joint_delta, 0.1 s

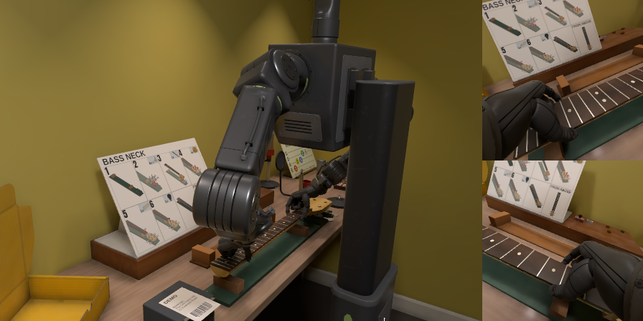R joints -46 65 -25 121 -39 -17 111, 211 -227 27, -2 44 -90, 100 5 0, 24, tips 13 15 105, 13 64 105, 6 38 52, -8 35 47, -18 35 43. L joints -28 54 -51 126 -40 -39 106, 197 126 28, 2 -44 -90, -100 -4 0, 33, tips 12 -8 104, 12 -71 105, 5 -38 53, -8 -34 48, -18 -34 44. Torso joints 904. Base. Camera -350 892 525, 56 -79 -24, -81 -59 3

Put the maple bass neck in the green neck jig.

R511487492485498509494485t503526493i503474492m500500500r500499501l500500500 L500491502482492511506485t502474495i503527495m500500500r500500500l500500500 B500500500
